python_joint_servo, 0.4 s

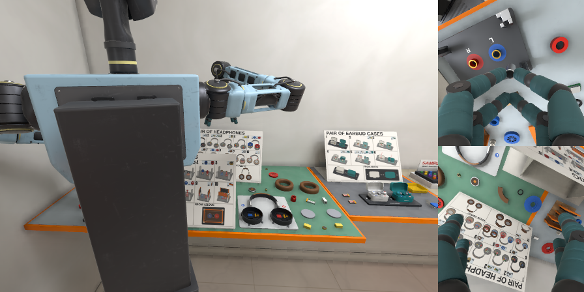R joints 109 94 -90 129 -79 105 127, 332 -360 380, 0 0 -100, 0 100 0, 112, tips 19 -66 131, 19 66 131, -19 66 131, -19 -66 131. L joints 69 51 -97 108 -109 72 104, 409 187 117, -2 -2 -100, 72 69 -3, 7, tips 19 10 130, 19 -13 130, -19 -7 130, -19 4 130. Torso joints 847. Base. Camera -500 -29 590, 88 -34 -35, -36 -93 0
right.servo_j([1.898, 1.639, -1.573, 2.253, -1.379, 1.836, 2.211])
right.gripper.move(0.112)
right.move_thumb(0.019, -0.066, 0.131)
right.move_index(0.019, 0.066, 0.131)
right.move_middle(-0.019, 0.066, 0.131)
right.move_ring(-0.019, -0.066, 0.131)
left.servo_j([1.204, 0.884, -1.698, 1.880, -1.900, 1.253, 1.819])
left.gripper.move(0.007)
left.move_thumb(0.019, 0.010, 0.130)
left.move_index(0.019, -0.013, 0.130)
left.move_middle(-0.019, -0.007, 0.130)
left.move_ring(-0.019, 0.004, 0.130)
torso.move(0.847)
base.move(0.000, 0.000, 0.000)

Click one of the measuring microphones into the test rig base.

left.servo_j([1.124, 0.788, -1.781, 1.822, -1.992, 1.158, 1.781])
left.gripper.move(0.000)
left.move_thumb(0.019, -0.003, 0.124)
left.move_index(0.019, 0.009, 0.120)
left.move_middle(-0.019, 0.015, 0.118)
left.move_ring(-0.019, -0.018, 0.117)
